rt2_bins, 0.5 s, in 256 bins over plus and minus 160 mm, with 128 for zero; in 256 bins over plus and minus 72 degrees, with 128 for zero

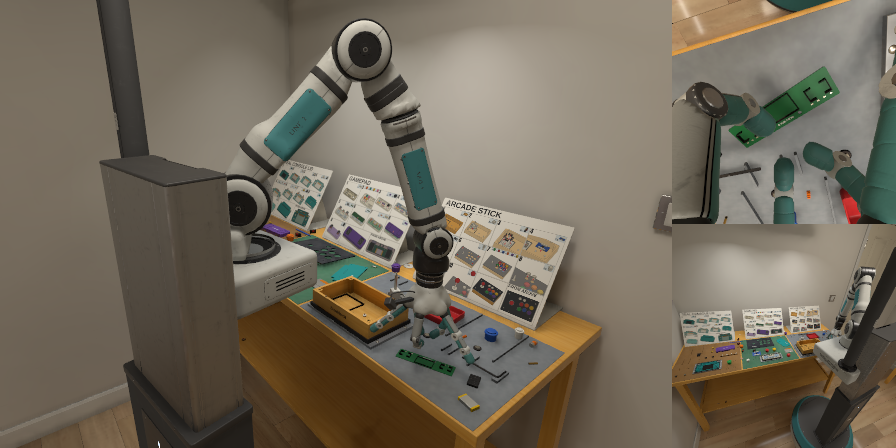R 365 -255 911, 0 0 -100, 97 22 0, 33, tips 0 -25 133, 113 -37 129, 15 20 132, -14 20 132, -113 -36 129. Base. Camera -368 -661 1465, 69 65 -31, 69 -72 1

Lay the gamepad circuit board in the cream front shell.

0 128 128 115 129 128 127 202 128 128 128 128 128 128 128 128 128 128 128 128 128 128 128 128 128 128
